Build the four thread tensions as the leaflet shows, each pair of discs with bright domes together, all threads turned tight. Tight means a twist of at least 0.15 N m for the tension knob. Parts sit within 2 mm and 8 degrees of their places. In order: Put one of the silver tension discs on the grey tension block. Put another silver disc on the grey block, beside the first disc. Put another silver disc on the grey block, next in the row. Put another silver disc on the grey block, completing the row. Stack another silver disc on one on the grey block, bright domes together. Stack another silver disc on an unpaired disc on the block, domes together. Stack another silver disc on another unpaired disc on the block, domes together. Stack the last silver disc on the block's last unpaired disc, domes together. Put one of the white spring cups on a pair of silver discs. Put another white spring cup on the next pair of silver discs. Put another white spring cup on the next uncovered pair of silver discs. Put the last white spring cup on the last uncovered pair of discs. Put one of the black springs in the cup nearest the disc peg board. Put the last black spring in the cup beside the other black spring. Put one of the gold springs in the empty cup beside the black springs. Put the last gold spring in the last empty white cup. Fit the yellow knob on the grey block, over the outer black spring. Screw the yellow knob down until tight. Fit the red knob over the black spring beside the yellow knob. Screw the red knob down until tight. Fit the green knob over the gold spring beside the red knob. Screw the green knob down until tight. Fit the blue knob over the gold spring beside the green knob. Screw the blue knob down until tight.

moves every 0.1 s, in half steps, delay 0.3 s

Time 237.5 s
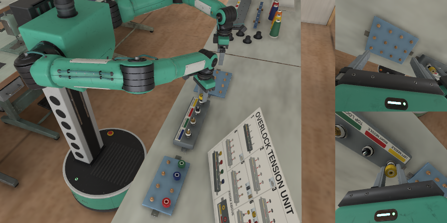C544 R538697472500600500475500597028e475614408 L564673522500600500490500401110e513618600

R498496500500604500500
R498496500500566500505
R496496500500526500500
hold
hold
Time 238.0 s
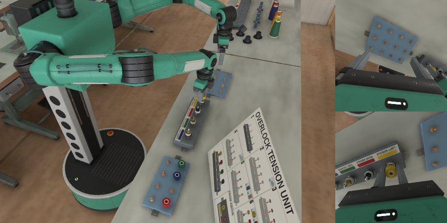C544 R537697472500600500565500576029e474609411 L564673522500600500490500401110e513618600

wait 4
R496494502
hold
hold
hold
R496494502500500500511
hold
hold
hold
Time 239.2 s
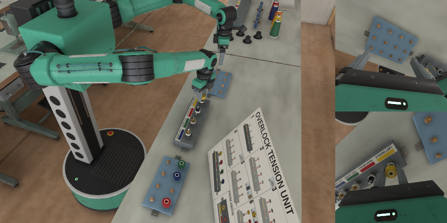C544 R537697472500600500569500573028e474609411 L564673522500600500490500401110e513618600

R498488498500492500500
R498464498500480500500
R495448490500462500500
R488450475500446500500
R481464451500436500500
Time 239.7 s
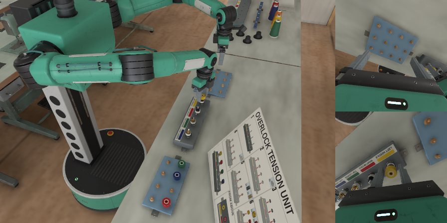C544 R537694472500600500565500576039e474607410 L564673522500600500490500401110e513618600

R472480422500434500500
R465492403500434500500
R463496397500434500500
R463498399500432502500
R463498399500432502500
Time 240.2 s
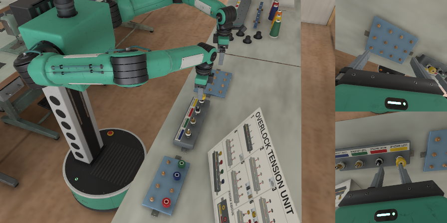C544 R533685460500600500517500598039e467603394 L564673522500600500490500401110e513618600

R463498399500434502500e449506426
R463500399500434500500
R463500399500432500500
R463500397498432502500
R463502397498434502500
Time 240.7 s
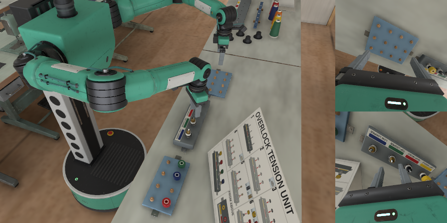C544 R524685432500600500456500590039e453605372 L564673522500600500490500401110e513619600

R463506401500434502500
R463510399500432500500e439514450
R463512401500432500500
R463512401500432502500
R463514399500434502500
